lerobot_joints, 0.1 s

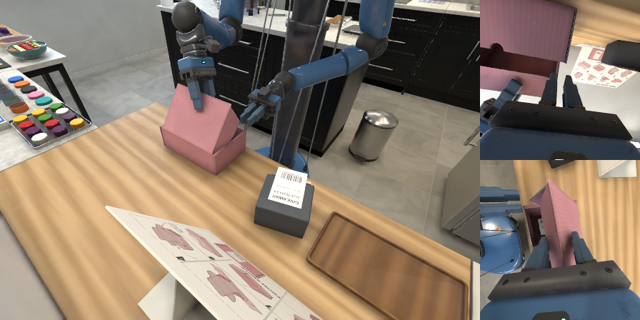R joints -18 10 104 19 -92 109, 516 7 966, 23 42 -87, 96 2 27, 45. L joints -39 -24 100 -91 -40 100, 441 106 915, 98 2 -17, -2 100 0, 16. Torso joints 749. Base. Camera 926 447 1293, -59 -44 -68, -62 79 2
{"right_j1.pos": -18.4, "right_j2.pos": 10.2, "right_j3.pos": 104.2, "right_j4.pos": 19.2, "right_j5.pos": -92.2, "right_j6.pos": 108.7, "right_grip.pos": 48, "left_j1.pos": -39.0, "left_j2.pos": -24.4, "left_j3.pos": 100.3, "left_j4.pos": -91.1, "left_j5.pos": -39.6, "left_j6.pos": 100.1, "left_grip.pos": 17, "t1.pos": 749.5, "forward.pos": 0.0, "left.pos": 0.0, "turn_left.pos": 0.0}

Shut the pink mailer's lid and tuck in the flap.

{"right_j1.pos": -20.1, "right_j2.pos": 3.8, "right_j3.pos": 107.9, "right_j4.pos": 16.9, "right_j5.pos": -83.2, "right_j6.pos": 106.5, "right_grip.pos": 48, "left_j1.pos": -28.4, "left_j2.pos": -28.5, "left_j3.pos": 104.4, "left_j4.pos": -94.1, "left_j5.pos": -29.5, "left_j6.pos": 102.8, "left_grip.pos": 37, "t1.pos": 749.3, "forward.pos": 0.0, "left.pos": -0.1, "turn_left.pos": 0.0}
